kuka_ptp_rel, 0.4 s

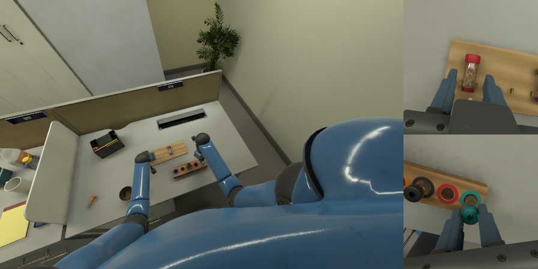R joints -9 3 95 0 -99 162, 451 -154 99, 0 0 -100, 46 -89 0, 26. L joints -7 10 73 -7 -53 13, 598 173 51, 50 3 -86, 6 -100 0, 42. Torso joints 758. Base. Camera 98 -24 922, 53 -19 -83, -33 -94 0

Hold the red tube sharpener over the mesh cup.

R: PTP_REL {A1 -0.04, A2 0.01, A3 -4.02, A4 -0.01, A5 4.01, A6 0.04}
R: GRIP(17.9)
L: PTP_REL {A1 0.37, A2 3.20, A3 -8.10, A4 -0.27, A5 4.85, A6 0.31}
L: GRIP(34.4)
